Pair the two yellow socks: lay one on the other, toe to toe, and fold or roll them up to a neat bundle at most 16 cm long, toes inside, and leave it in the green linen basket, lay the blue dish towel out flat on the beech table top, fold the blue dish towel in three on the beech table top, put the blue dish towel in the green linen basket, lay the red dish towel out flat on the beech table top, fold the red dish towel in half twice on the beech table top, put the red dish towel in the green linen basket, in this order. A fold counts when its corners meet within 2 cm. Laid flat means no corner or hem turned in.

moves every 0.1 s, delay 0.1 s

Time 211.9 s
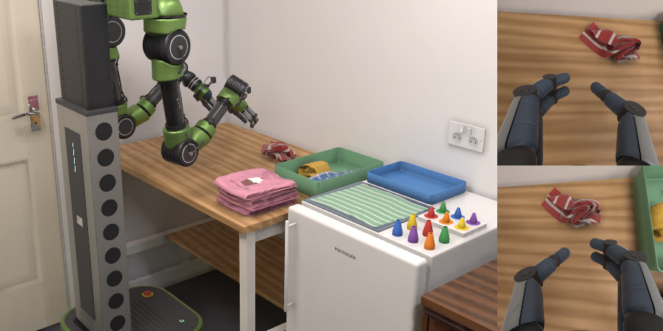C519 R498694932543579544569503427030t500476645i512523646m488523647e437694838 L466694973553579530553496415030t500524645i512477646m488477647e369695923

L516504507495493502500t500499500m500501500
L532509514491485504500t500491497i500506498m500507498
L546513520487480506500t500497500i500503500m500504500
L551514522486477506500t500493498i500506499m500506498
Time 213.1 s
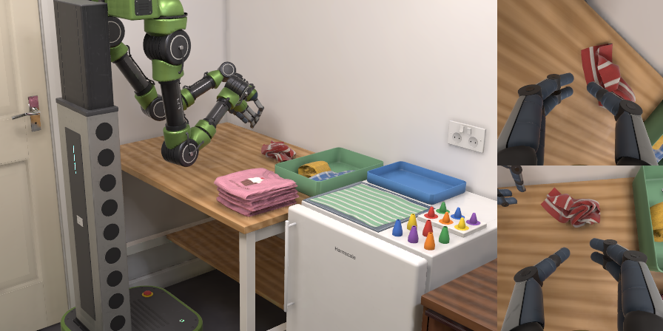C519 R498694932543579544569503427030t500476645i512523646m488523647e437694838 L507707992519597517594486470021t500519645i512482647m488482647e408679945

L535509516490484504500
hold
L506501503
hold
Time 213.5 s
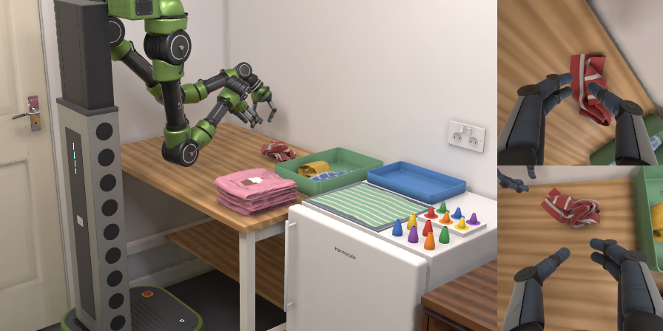C519 R498694932543579544569503427030t500476645i512523646m488523647e437694838 L516710996513599510598488484021t500520645i512481647m488482647e417670950

hold
hold
R500502500 L500502500
R499508500e501509501 L500508500e501508500
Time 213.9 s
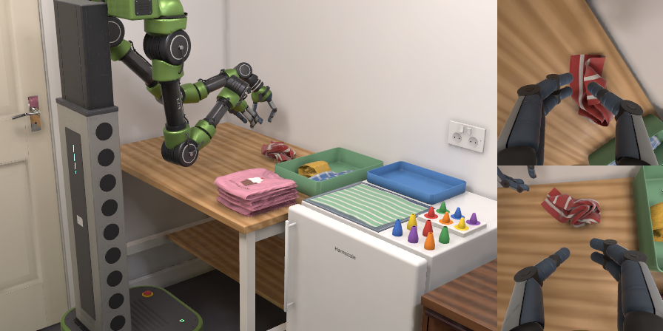C519 R498695932543579544569503427030t500476645i512523646m488523647e437694838 L516710996514599510598488484021t500520645i512481647m488482647e417670950

R499518499e501518501 L499517499e501517500
R499526499e500526500 L499526499e501525500
R499530499e500528500 L499530499e501528500
R499530500e500529500 L499530500e501528500
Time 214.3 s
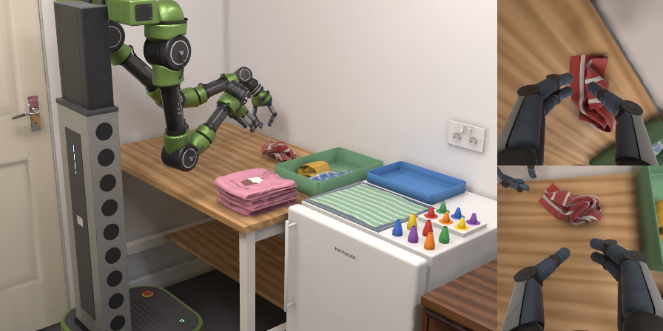C519 R498702932543579544569503427030t500476645i512523646m488523647e436701838 L516717996514599510598488484021t500520645i512481647m488482647e417677950

R499525500e502528502 L499524500e501527501
R499515499e502520503 L499515500e501519501
L499506499
hold
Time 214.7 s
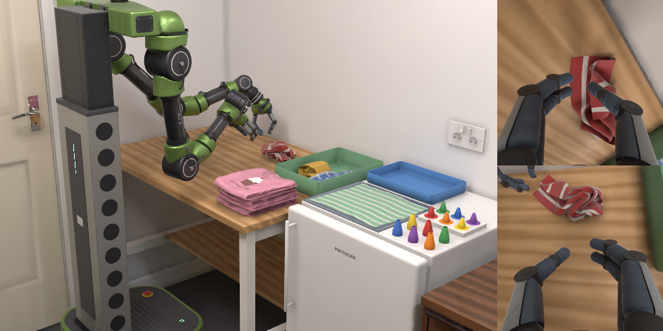C519 R498708932543579544569503427030t500476645i512523646m488523647e437708838 L516724996514598510598488484021t500520645i512481647m488482647e417684950

hold
hold
hold
L498511506495499507500t500501500i500499500m500498500
R499500500 L497522512491498513500
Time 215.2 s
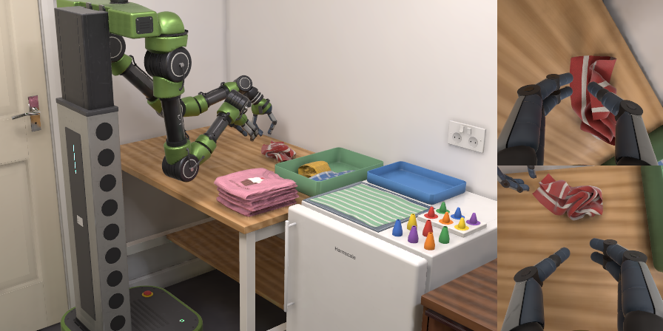C519 R498708931543579544569503427030t500476645i512523646m488523647e437709838 L516725997512599509598489485022t500520645i512481647m488481647e418684950

L496528512490497513500
L497528508493498509500t500501500
L500524503
L505519500
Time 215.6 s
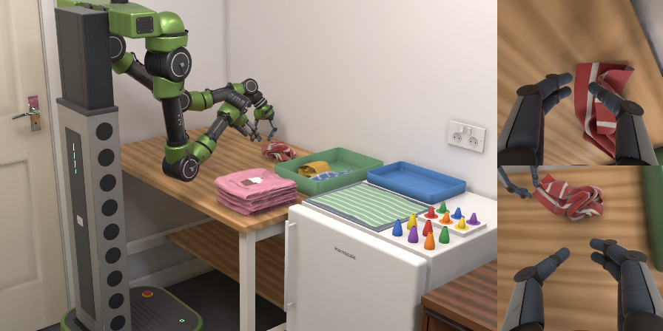C519 R498708932543579544569503427030t500476645i512523646m488523647e437709838 L515734999500600500599500488024t500521645i512480647m488480647e424675956

L510513498
L515507497
L515506497
L512506498
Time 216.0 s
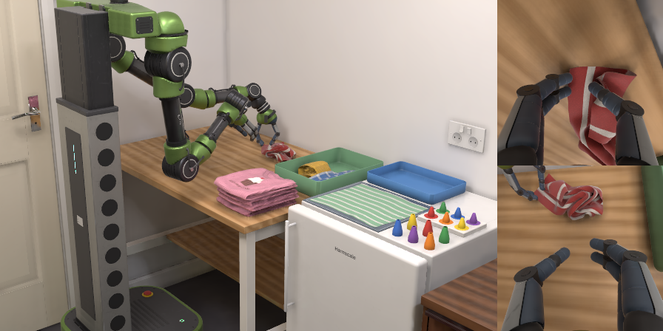C519 R498708932543579544569503427030t500476645i512523646m488523647e437709838 L519738999500600500599500488024t500521645i512480647m488480647e428670957

L507504498
hold
Lt500501501
hold
